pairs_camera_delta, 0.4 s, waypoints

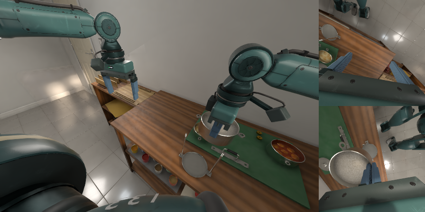R 172 82 332, 0 80 60, -63 47 -62, 4. L -145 -51 418, 0 79 61, -92 -24 31, 110. Base. Head 23 37. Camera 547, 0 -79 -61

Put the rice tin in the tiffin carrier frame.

R: position x=-32 y=+25 z=+4 rotation rx=+0.4 ry=-1.2 rz=-0.8 grip=-4 | L: position x=+0 y=-1 z=-1 | base forward=+0 left=+0 turn_left=+0.0
